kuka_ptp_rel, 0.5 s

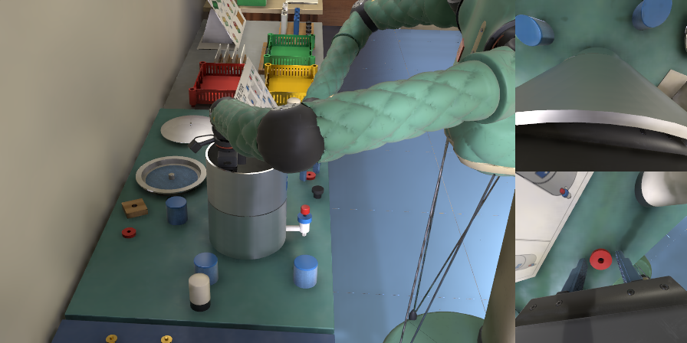R joints 53 60 -91 126 -126 75 112, 498 -256 15, -1 -1 -100, -65 -76 1, 53. L joints 89 33 -111 106 83 -69 -101, 713 62 155, 0 0 -100, 7 -100 0, 34. Torso joints 734. Base. Camera 550 1469 1058, 5 -85 -52, -100 -6 0

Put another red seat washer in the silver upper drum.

R: PTP_REL {A1 -0.03, A2 0.00, A3 0.10, A4 -0.06, A5 0.20, A6 -0.08, A7 -0.12}
R: GRIP(26.7)
L: GRIP(47.4)
